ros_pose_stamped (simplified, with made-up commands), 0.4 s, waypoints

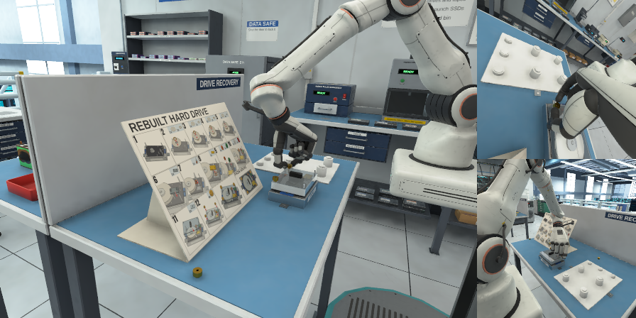R 487 180 53, -2 -2 -100, -46 -89 2, 7, tips 25 46 154, 26 87 156, 9 63 92, -14 60 81, -31 58 74. Base. Camera 218 1053 369, 45 -84 -31, -88 -48 4
pose: {position: {x: 0.4865, y: 0.1796, z: 0.0528}, orientation: {x: 0.971, y: -0.237, z: -0.007, w: 0.010}}
gripper: {position: 0.0075}
thumb: {thumb_x: 0.0255, thumb_y: 0.0464, thumb_z: 0.1541}
index: {index_x: 0.0255, index_y: 0.0874, index_z: 0.1563}
middle: {middle_x: 0.0089, middle_y: 0.0629, middle_z: 0.0915}
ring: {ring_x: -0.0141, ring_y: 0.0598, ring_z: 0.0812}
little: {little_x: -0.0309, little_y: 0.0583, little_z: 0.0737}
base: {forward: 0.0000, left: 0.0000, turn_left: 0.000}

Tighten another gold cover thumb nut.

pose: {position: {x: 0.4868, y: 0.1769, z: 0.0534}, orientation: {x: 0.986, y: 0.164, z: 0.005, w: 0.017}}
thumb: {thumb_x: 0.0245, thumb_y: 0.0465, thumb_z: 0.1541}
index: {index_x: 0.0256, index_y: 0.0871, index_z: 0.1563}
middle: {middle_x: 0.0089, middle_y: 0.0626, middle_z: 0.1033}
ring: {ring_x: -0.0140, ring_y: 0.0576, ring_z: 0.0900}
little: {little_x: -0.0300, little_y: 0.0561, little_z: 0.0807}
